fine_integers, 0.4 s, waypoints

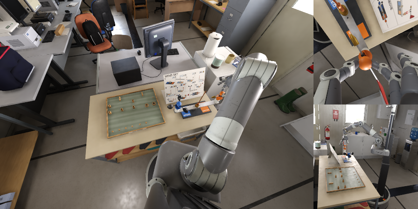R 705 -233 216, 0 1 -100, 100 -2 0, 34, tips 0 -31 176, 30 97 176, 0 26 178, -30 95 176. Base. Camera 7 174 925, 52 14 -85, 25 -97 0
70507,-23338,21617,-22372,-21984,-47,3371,0,-3097,17561,3034,9703,17574,0,2604,17771,-3034,9453,17611,0,0,0

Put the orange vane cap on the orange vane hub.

70490,-23336,20786,-22371,-21984,-47,1917,0,-1811,17207,3034,9668,17592,0,639,17125,-3034,9431,17675,0,0,-4
